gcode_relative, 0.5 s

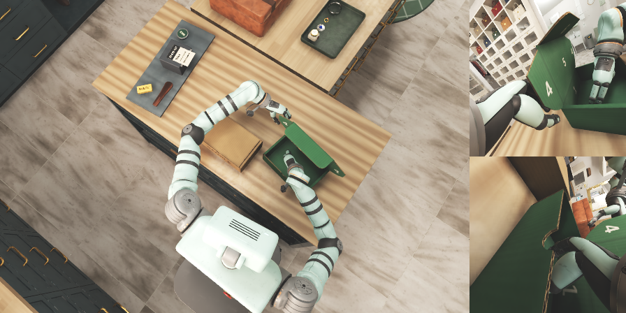R 495 40 16, 33 -15 -93, 48 88 3, 55, tips 13 5 104, 18 73 106, 4 73 105. L 585 170 116, -15 -42 -89, -49 82 -30, 15, tips 13 -26 105, 17 -54 105, 4 -53 105. Base. Camera 76 -33 1444, 20 20 -96, 60 -80 -4

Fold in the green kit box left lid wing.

T1 G91 G1 X0.0 Y0.4 Z0.0 A0.0 B0.0 C0.0 S40.7
T1 M100 (thumb) -1.0 0.6 -0.3
T1 M100 (index) 0.0 -0.7 -1.5
T2 G91 G1 X-46.5 Y-25.9 Z4.6 A-4.9 B-7.3 C-3.0 S14.5
T2 M100 (index) -0.3 1.3 0.4
